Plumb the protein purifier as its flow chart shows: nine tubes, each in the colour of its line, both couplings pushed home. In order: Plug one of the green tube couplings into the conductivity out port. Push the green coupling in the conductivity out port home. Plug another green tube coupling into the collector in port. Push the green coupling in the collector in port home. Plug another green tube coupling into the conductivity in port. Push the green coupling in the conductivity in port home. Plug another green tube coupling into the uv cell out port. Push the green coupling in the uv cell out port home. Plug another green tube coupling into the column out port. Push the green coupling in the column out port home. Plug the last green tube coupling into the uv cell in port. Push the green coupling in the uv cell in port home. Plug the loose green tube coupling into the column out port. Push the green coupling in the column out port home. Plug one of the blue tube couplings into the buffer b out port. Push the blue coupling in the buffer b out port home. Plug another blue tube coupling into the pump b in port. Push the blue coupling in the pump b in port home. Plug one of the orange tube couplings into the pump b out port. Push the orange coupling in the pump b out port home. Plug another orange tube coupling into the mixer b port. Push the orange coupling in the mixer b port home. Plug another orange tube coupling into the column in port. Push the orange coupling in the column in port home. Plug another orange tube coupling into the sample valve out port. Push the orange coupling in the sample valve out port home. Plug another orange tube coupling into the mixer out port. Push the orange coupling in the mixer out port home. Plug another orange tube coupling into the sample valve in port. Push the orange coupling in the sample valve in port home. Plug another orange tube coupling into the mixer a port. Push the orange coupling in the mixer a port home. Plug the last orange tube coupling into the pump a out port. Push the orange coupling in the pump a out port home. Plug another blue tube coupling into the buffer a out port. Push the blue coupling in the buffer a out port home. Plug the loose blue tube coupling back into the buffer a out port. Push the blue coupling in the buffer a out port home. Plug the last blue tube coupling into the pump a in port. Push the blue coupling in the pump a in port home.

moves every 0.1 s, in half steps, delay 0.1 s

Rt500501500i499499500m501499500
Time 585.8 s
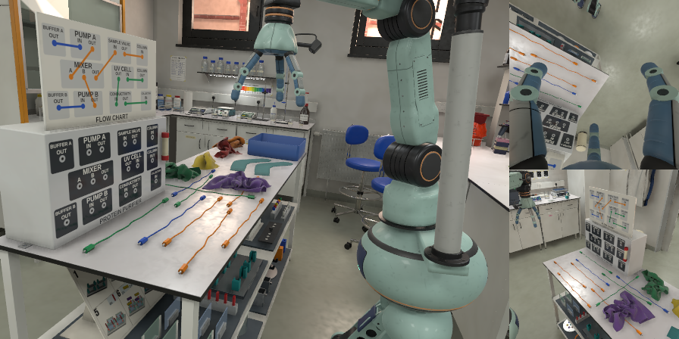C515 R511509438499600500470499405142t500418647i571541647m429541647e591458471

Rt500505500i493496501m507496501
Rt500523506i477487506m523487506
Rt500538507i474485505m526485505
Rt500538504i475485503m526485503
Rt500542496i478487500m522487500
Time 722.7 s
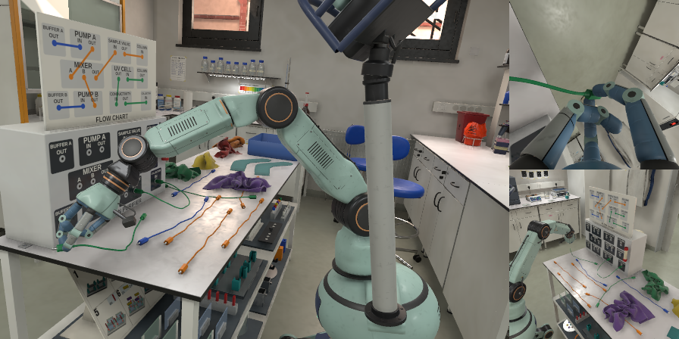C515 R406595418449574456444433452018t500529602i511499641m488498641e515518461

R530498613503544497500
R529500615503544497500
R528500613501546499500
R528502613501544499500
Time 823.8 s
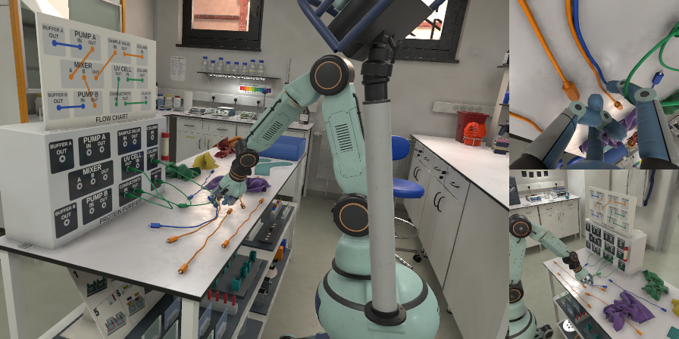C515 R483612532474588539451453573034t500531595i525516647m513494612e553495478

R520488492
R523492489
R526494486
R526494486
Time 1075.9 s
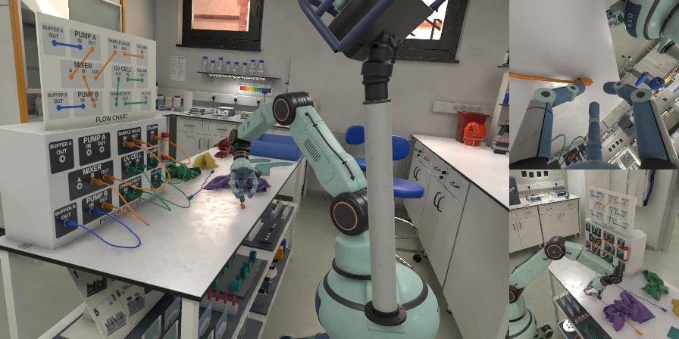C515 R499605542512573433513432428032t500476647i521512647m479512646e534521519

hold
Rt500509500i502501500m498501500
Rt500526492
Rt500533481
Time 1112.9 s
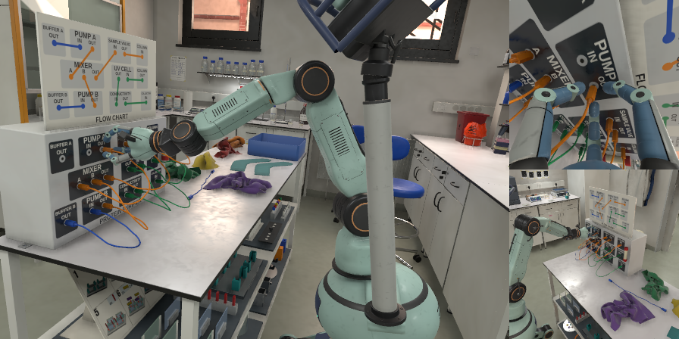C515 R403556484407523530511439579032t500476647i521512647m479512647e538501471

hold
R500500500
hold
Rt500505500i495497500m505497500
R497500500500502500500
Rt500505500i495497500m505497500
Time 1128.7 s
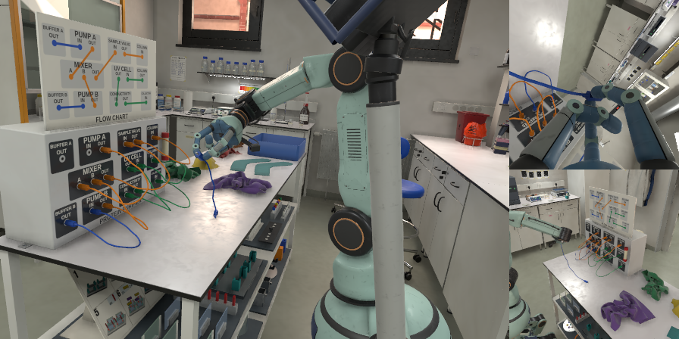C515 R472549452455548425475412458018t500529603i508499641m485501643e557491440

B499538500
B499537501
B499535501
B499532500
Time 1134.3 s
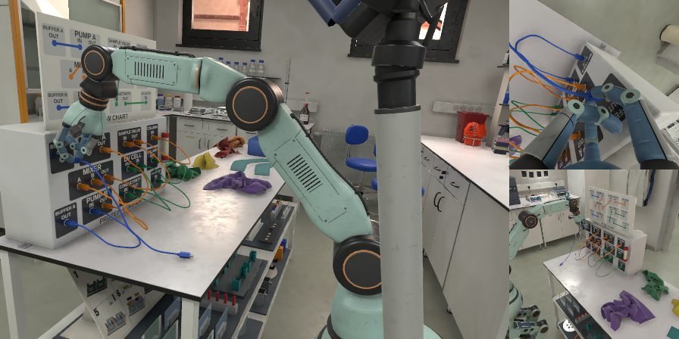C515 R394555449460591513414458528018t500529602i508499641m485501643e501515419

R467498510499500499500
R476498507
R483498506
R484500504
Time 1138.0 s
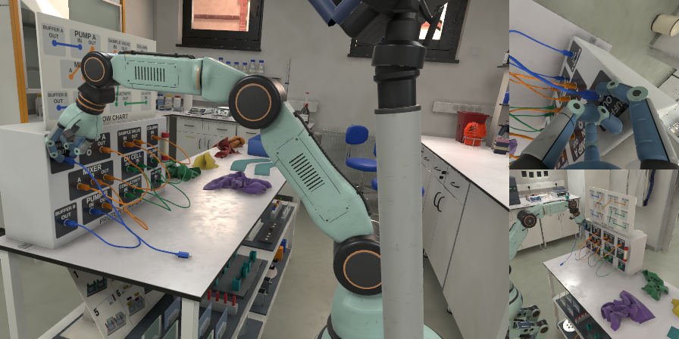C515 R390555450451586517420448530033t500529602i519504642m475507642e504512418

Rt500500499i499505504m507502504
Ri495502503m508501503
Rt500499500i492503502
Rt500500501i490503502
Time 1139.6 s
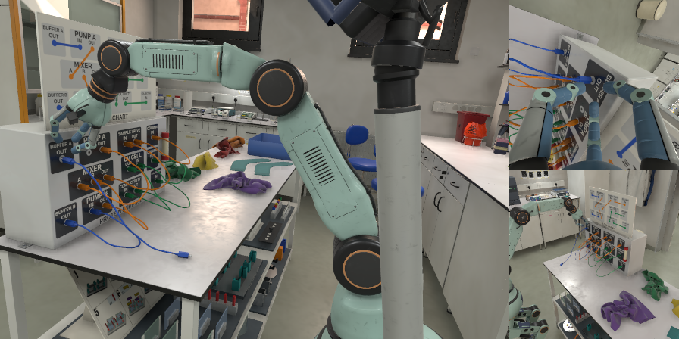C515 R394544450438576520438436546032t500476646i521512647m479512646e517503415

R510504504480530539500
R508512503477528542500
R506516503473528544500
R503518503470526547500
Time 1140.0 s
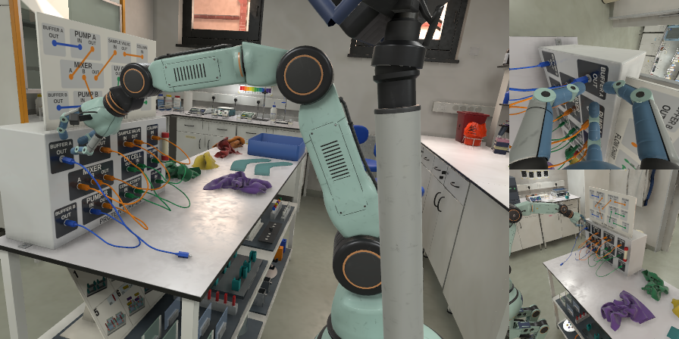C515 R395545450424560524467432565032t500476646i521512647m479512646e525499413

R499518501469522548500
R497518503467520549500
R499520501464516546500
R496524499464512544500
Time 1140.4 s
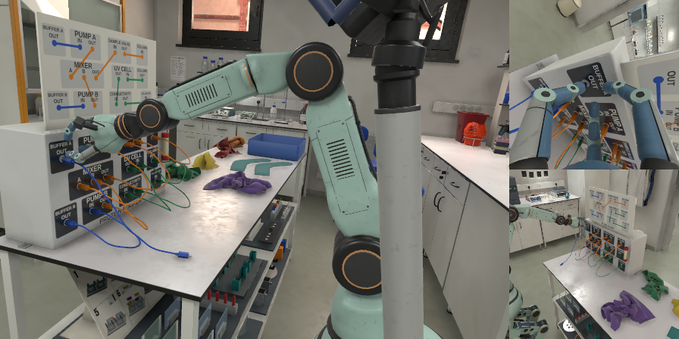C515 R395549451409533525505448585032t500476646i521512647m479512646e529497412

R494528497473506532500
R493532499483504517500
R494530497491500506500
R496524499497500500500
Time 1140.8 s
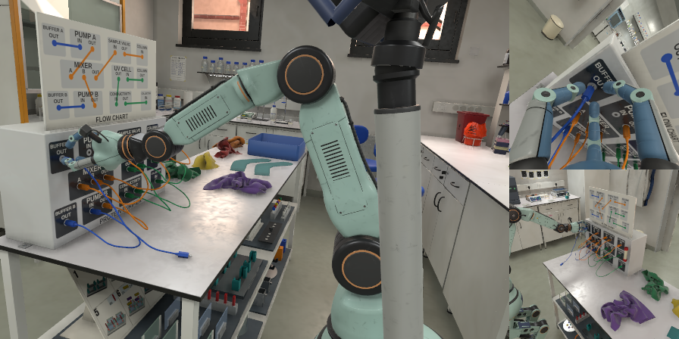C515 R393555450406523524514463592032t500476646i521512647m479512646e525499414

R499514499
hold
R500500500
hold
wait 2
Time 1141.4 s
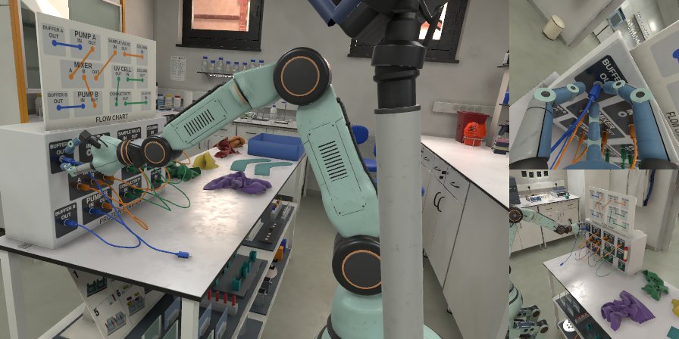C515 R393557450406523524514463592032t500476646i521512647m479512646e524499414

R499500501t500505500i495498500m504498500
R497500503500498500500
R497500503t500505500i495497500m504498500
Rt500505500i495497500m504497500
Rt500505500i495497500m504497500
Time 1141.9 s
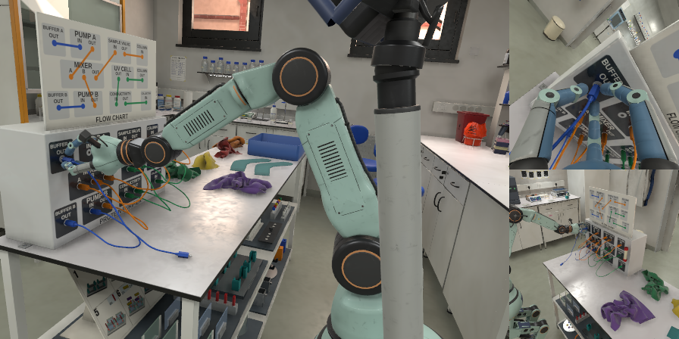C515 R393557451406523523514463592022t500482646i516510647m483510646e524499414

R500500500t500505500i495497500m504497500
R499498501t500505500i495497500m504498500
Rt500499500i495497500m504498500
R499500501t500501499i498499499m502499499
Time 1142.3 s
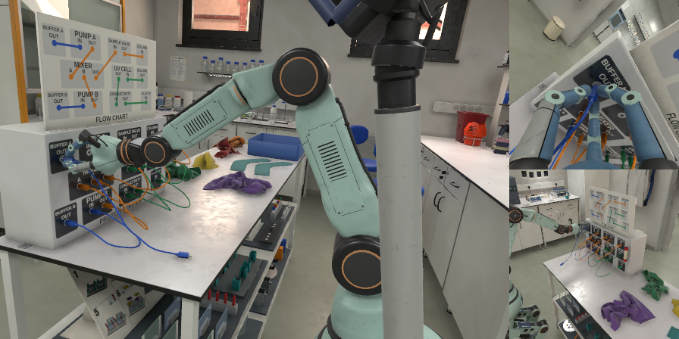C515 R393557451406523523514463592012t500486647i511506647m487508647e524499414

Rt500516492i482489488m519489488
R497502500t500530481i467481470m533481471
R497500500t500536472i460477455m541477456
R493502501
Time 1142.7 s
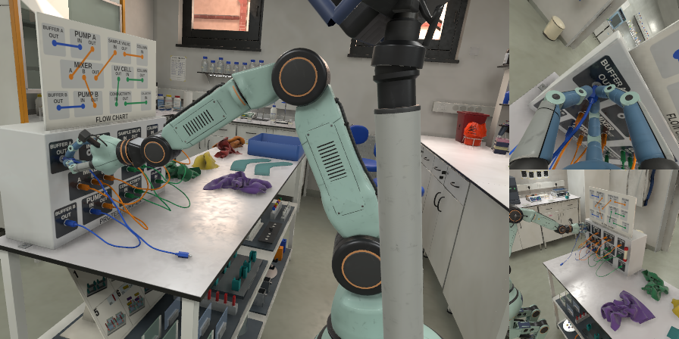C515 R392557451406523523514463592007t500489646i509505646m489507646e523499414

R490502504i461477457m539476458
R486504506t500533474
R482504507
R479504507
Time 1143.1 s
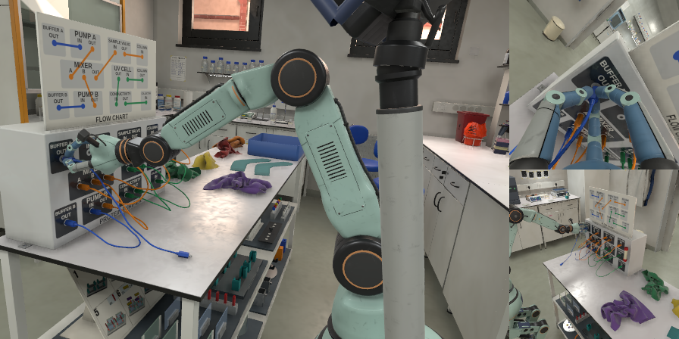C515 R392556451406523523514463592006t500489645i508506645m489507645e523500415

R476506507
hold
hold
hold
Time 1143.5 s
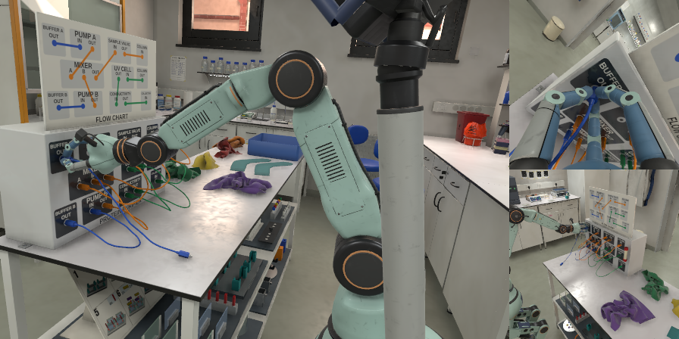C515 R390556452406523523514463592006t500489645i508505645m489506645e521501415

hold
R491506503
R497504503
R501504501
R503504500
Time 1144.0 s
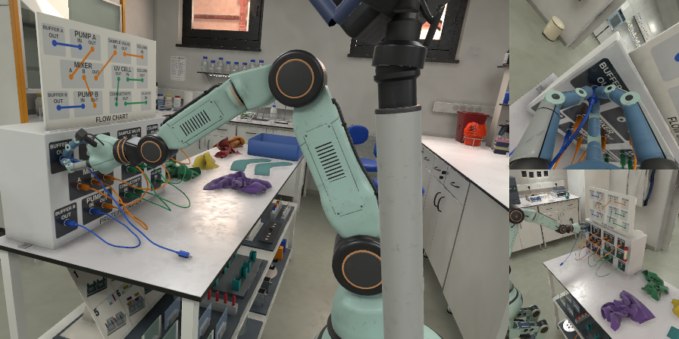C515 R390556451406523523514463592006t500489645i508505645m489507645e522500415

R503504500
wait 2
Rt500519489i476486482m524486483
Rt500499500i499500500m501500500
R503502500t500498500i501501500m498501500
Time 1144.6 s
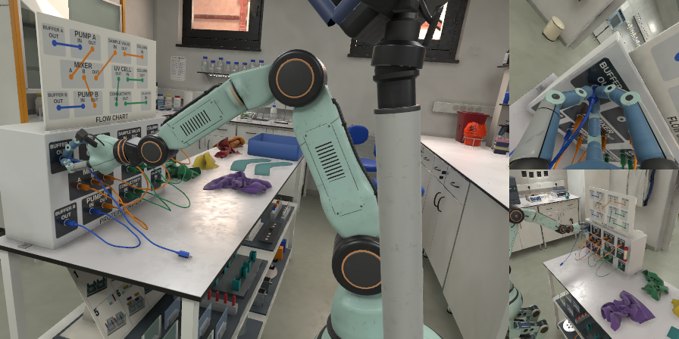C515 R391556451406523523514463592007t500489645i509506646m489507646e522500415

Rt500496500i503502500m497502500
Rt500491500i509505500m492504500
Rt500489500i511506499m491504500
Rt500493501i509505500m494503501
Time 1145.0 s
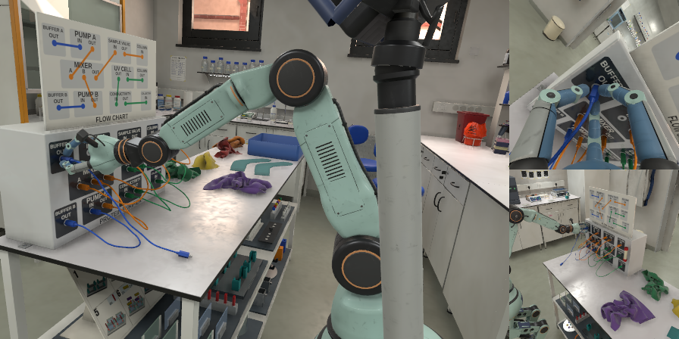C515 R391557451406523523514463592022t500481646i515509646m483510646e522500415

Ri504502501
R507488499501500501500
R523466494501500504500
R548450486496502501500
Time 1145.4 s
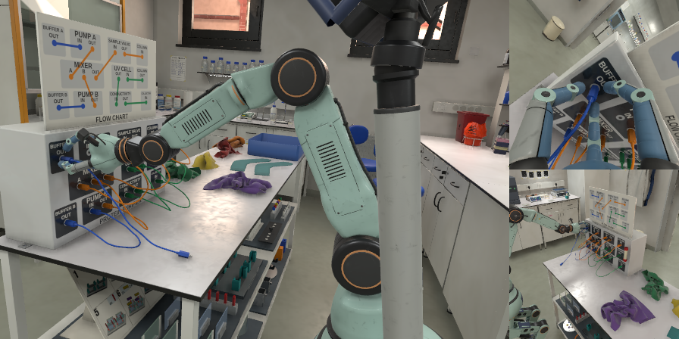C515 R392555451405523524514463592033t500476647i522512647m479512647e523500414

R579452475486506494500
R602464467476508484500
R612478462469510477500
R613494464465514473500
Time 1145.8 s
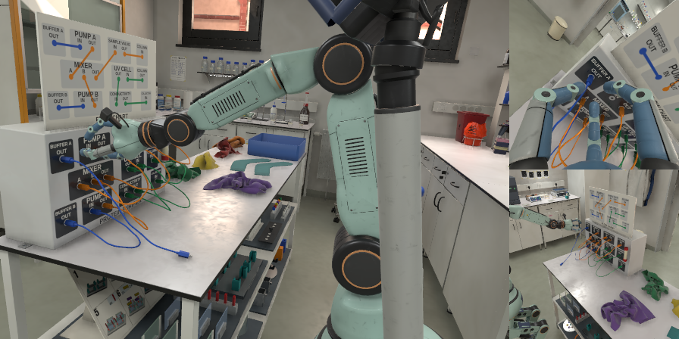C515 R410546445408531524516473595032t500476647i521512647m479512647e541493409

R615506462461518469500
R615516462458522466500
R609524468461528463500
R599532475465530462500
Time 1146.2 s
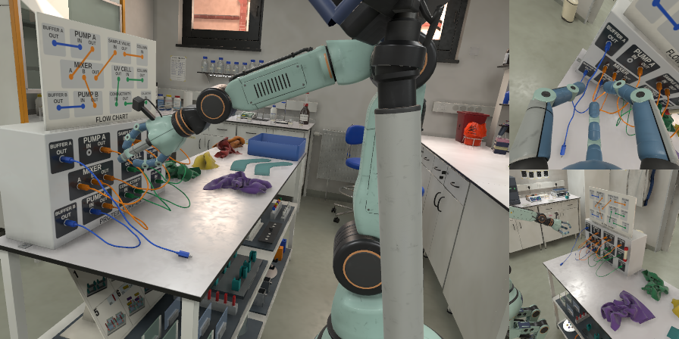C515 R438550437424560524529499596032t500476647i521512647m479512647e567490402

R593538481468534459500
R585544486471536456500
R575548493475536455500
R566552496480538452500
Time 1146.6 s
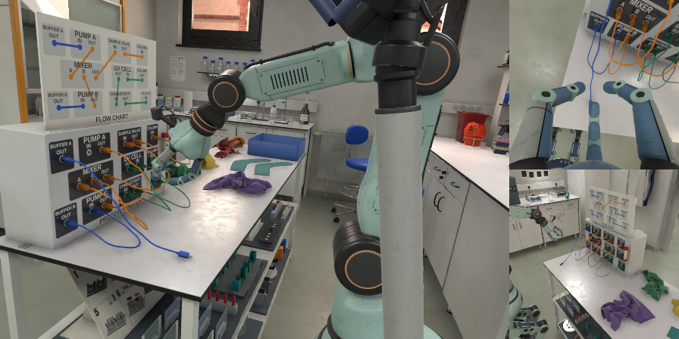C515 R456558434447582524550507586032t500476647i521512647m479512647e572490402

R559556500485538450500
R547560505490538450500
R537562509493536450500
R530564513497536449500
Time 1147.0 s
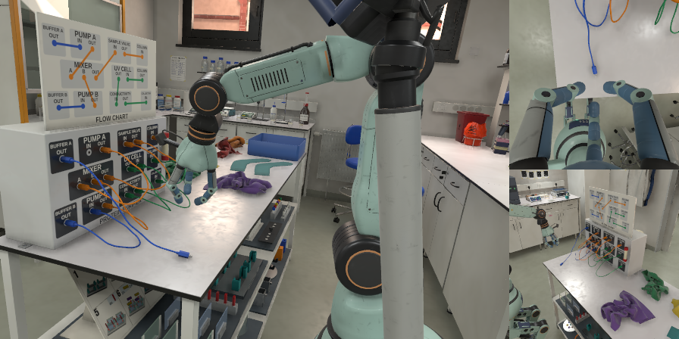C515 R470572435490597524574491567032t500476647i521512647m479512647e558490405

R523566514499536448500
R513570516502534448500
R504574518506532449500
R493574521509530452500
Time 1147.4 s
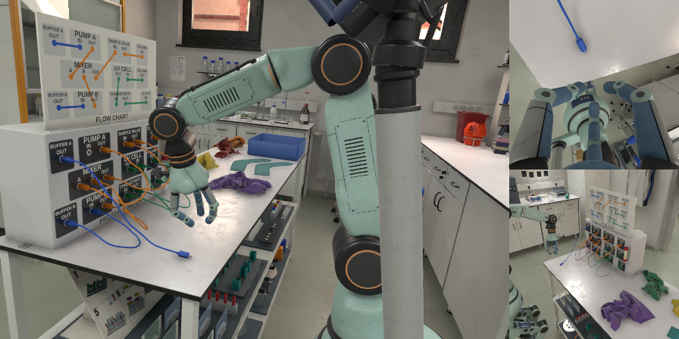C515 R474587438533592522579461547032t500476647i521512647m479512647e532495410

R480576523510528453500
R465572521512526460500
R452562517513520470500
R450548512513514482500
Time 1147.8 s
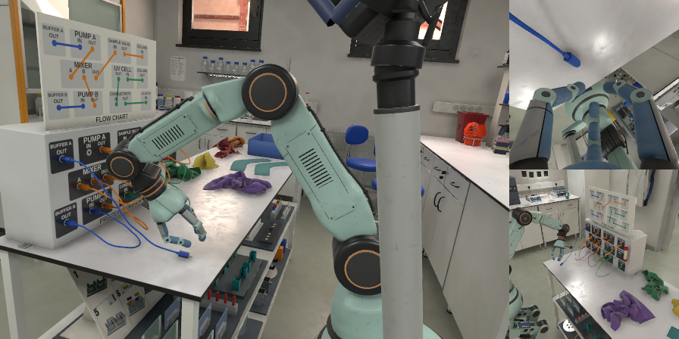C515 R469600442560578519572437529032t500476647i521512647m479512647e510507415

R456530507509508492500
R470516504504504499500
hold
R497502500501500501500
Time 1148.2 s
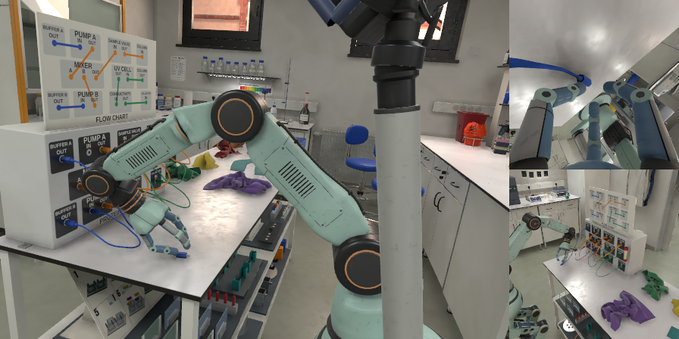C515 R461606443565573520570432522031t500478646i521512647m479512647e496520417

hold
Rt500498501
Rt500521497i502501500m498501500
Rt500522496
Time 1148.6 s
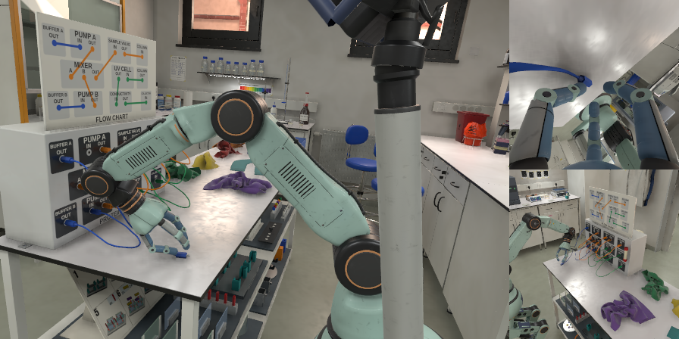C515 R461606443565573520570432522031t500479646i521512647m479512647e496520417

hold
hold
hold
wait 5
Rt500518483
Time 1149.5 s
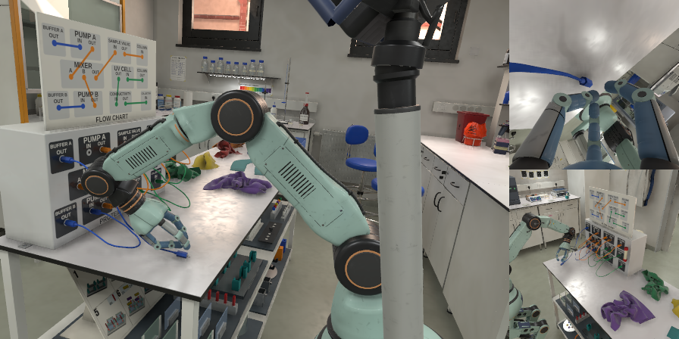C515 R461606443565573520570432522019t500500642i523513647m477513647e496520417

Rt500528468
Rt500524468
Rt500511479
Rt500502489
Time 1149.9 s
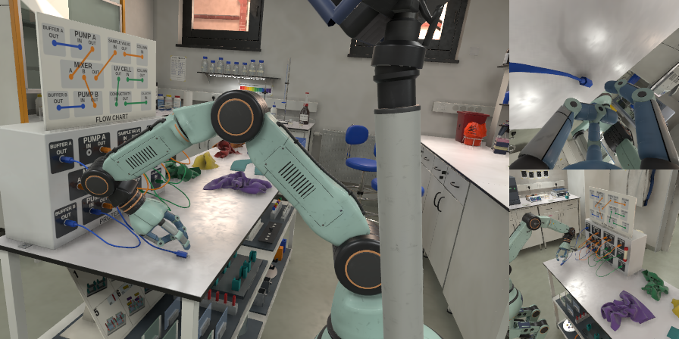C515 R461606443565573520570432522038t500528608i523513647m477513647e496520417

hold
Rt500500496
Rt500500497
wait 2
R494510503500506500500
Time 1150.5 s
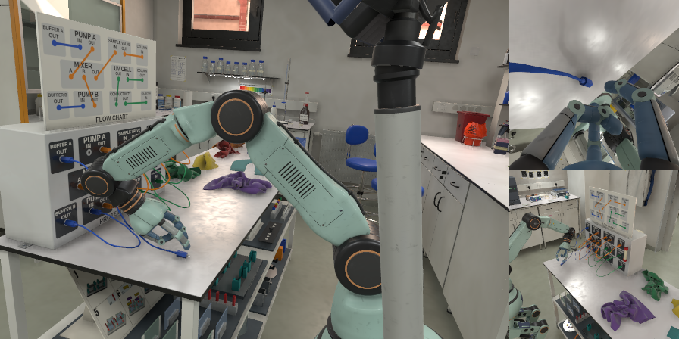C515 R461606443565573520570432522038t500528601i523513647m477513647e496520417

R489520503500514500500
R487530504500516500500t500500501
R487534504500514500500
R493528501500508500500
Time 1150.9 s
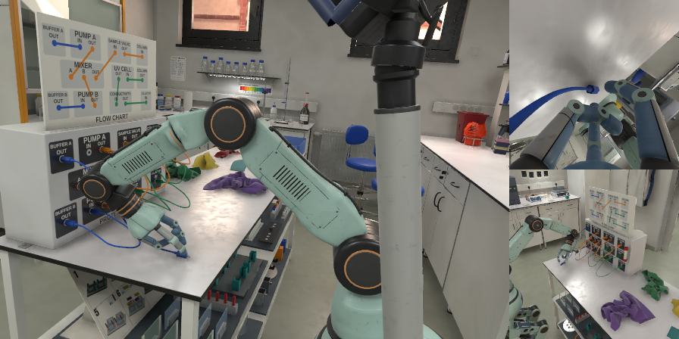C515 R459611444567573514572432515038t500528601i523513647m477513647e492524419

R499520501t500500502
R500512500t500500501
hold
hold
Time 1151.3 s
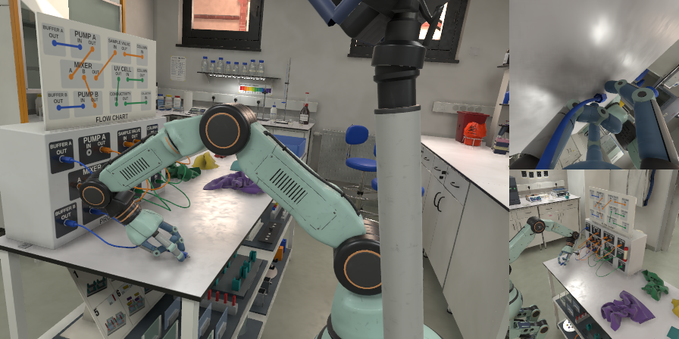C515 R458614444567573513572432514038t500529602i523513647m477513647e490527420

hold
Ri492495500m509495500
Ri482490494m519489493
Ri480488491m520488491
Ri480487487m520486487
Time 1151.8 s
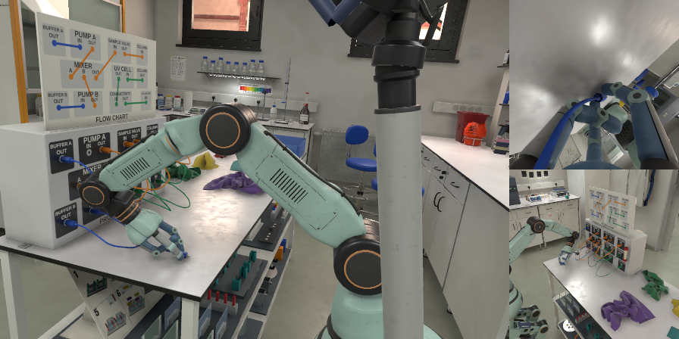C515 R458614444567573513572432513025t500529602i515509646m487509645e490527420

Ri480487486m519487486
Ri480488486m519487486
Ri479491485m519489486
hold
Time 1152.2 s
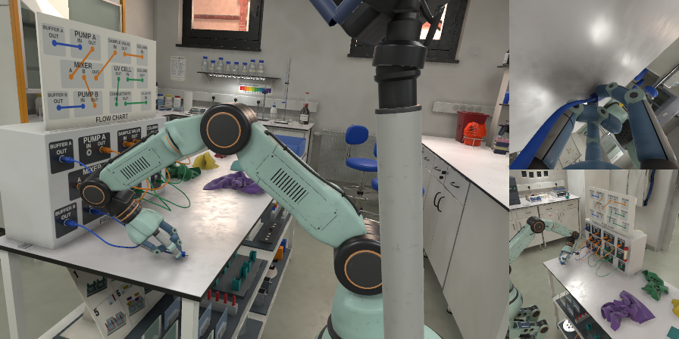C515 R459613444567573513572431513019t500528603i512503642m488504643e490527420

Ri480493487
hold
hold
R510484496
R521456490
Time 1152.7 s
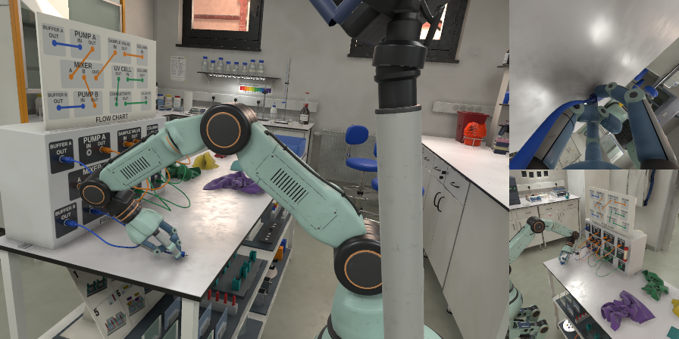C515 R459613444567573513572431514019t500528602i512502641m488502642e491525419

R531422486500490500500
R534400486500478500500
R533396490500464500500
R525404497500454500500
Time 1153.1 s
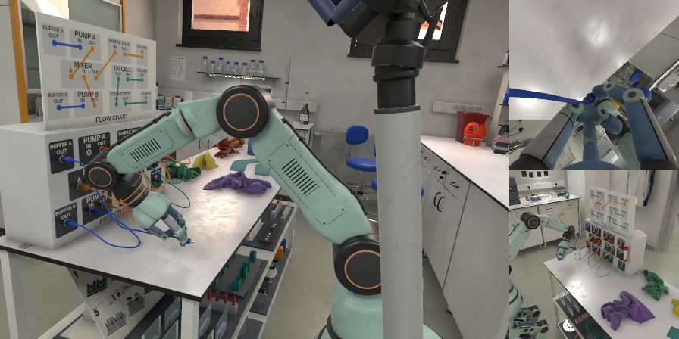C515 R465599442566573518571432519019t500528602i511500640m487496641e500515416

R518412504499450499500
R513418510499448499500
R506426517500448500500
R501432521500448500500
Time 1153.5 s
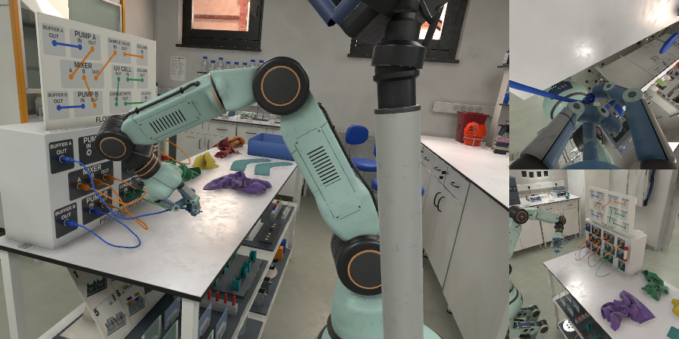C515 R469577443552574542557433547019t500528602i511500640m487496641e519501410

R497438525500448500500
R493442530500448500500
R487446532500448500500
R481452532500450500500
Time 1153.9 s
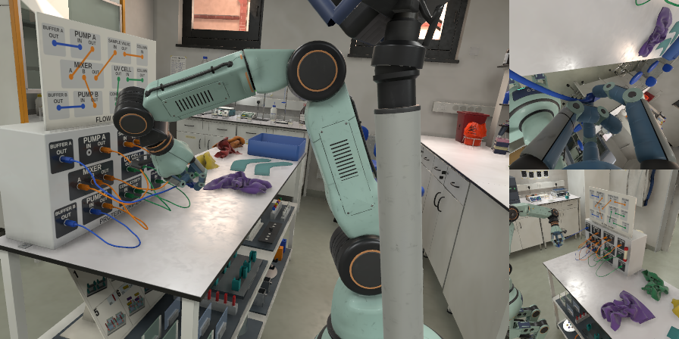C515 R468565449535574558538433563019t500529602i510500640m487496641e529496409

R476458535500448500500
R470462535500448500500
R466466534500448500500
R459472532500448500500
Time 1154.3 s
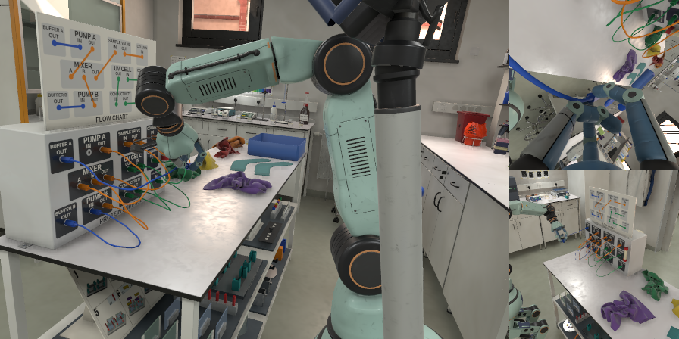C515 R461554458508574567508433574019t500528602i510500640m487496641e542492408

R456478532499448501500
R450482529499448501500
R448484527500448503500
R446490522499448501500
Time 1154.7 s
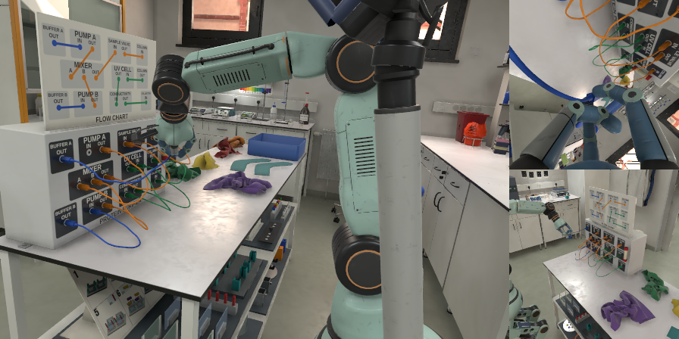C515 R452550464485574565483433572019t500529602i510500640m487496641e545492408

R442496518499448501500
R436500515499448501500
R435502514499448501500
R433506512499450501500
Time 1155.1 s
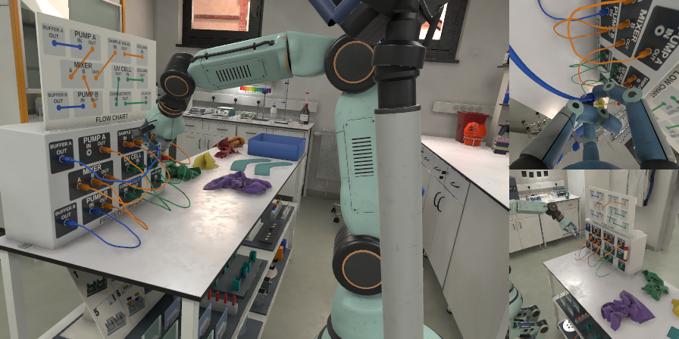C515 R439548467462574555457433560019t500529602i510500640m487496641e545492408

R432510508499452501500
R433514507499456501500
R432516508499458501500
R428520509497458503500
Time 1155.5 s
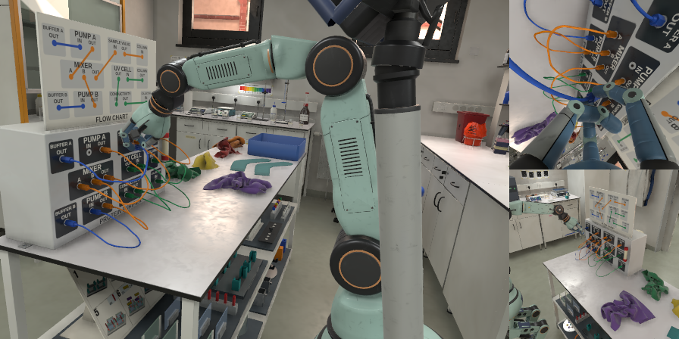C515 R422550469444575536436434539019t500528602i510500640m487496641e534495412

R422524512497462503500
R424528514499466501500
R433524512499478501500
R452516511
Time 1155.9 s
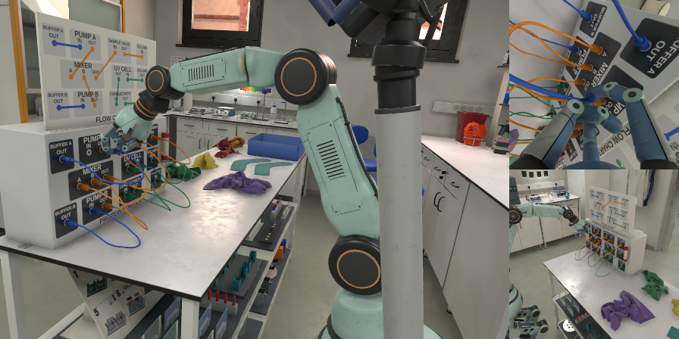C515 R408554471437575521429434523019t500529602i510500640m487496641e524500419

R475508506
hold
hold
R500502500
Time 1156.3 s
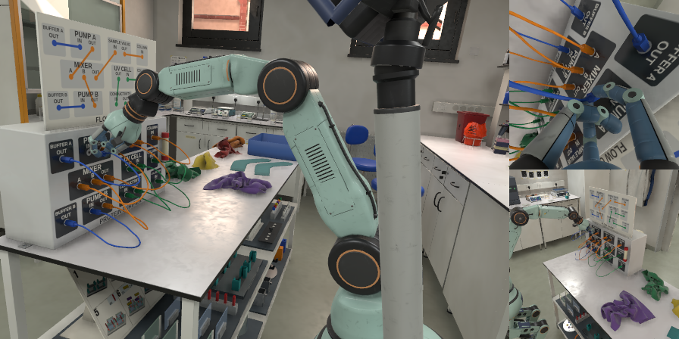C515 R401556472436575518428433521019t500528602i510500640m487496641e518503422

hold
hold
hold
R499500501
hold
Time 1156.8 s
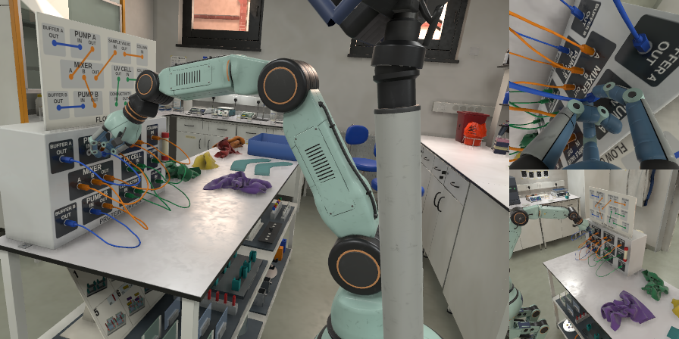C515 R401557472436574518429433521019t500529602i510500640m487496641e518503422

hold
hold
hold
R500500497503492509500
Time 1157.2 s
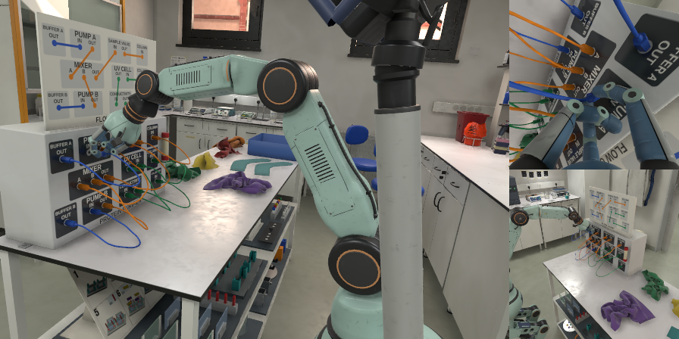C515 R401557472436574518429433521019t500528602i510500640m487496641e518504422

R499500496506486517500
R500500497506484520500
R500500497506484520500
R499500499506484520500
